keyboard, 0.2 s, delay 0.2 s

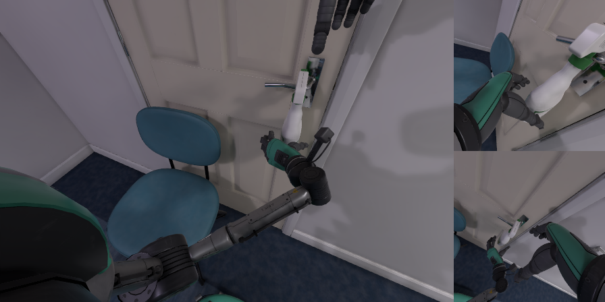R 139 93 324, 0 100 0, 44 0 90, 96, tips 15 -12 123, 21 106 124, 4 106 125, -13 107 122, -28 104 102. L 159 416 433, 44 42 79, 87 1 -49, 94, tips 15 8 124, 21 -101 126, 4 -102 125, -12 -101 122, -28 -101 104. Camera 1290, -4 72 69, 100 6 0

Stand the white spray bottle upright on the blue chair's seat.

L> d5 f3 w14 x26 thumb 0 -7 0 index 0 11 0 middle 0 9 0 ring 0 11 0 little 1 6 2
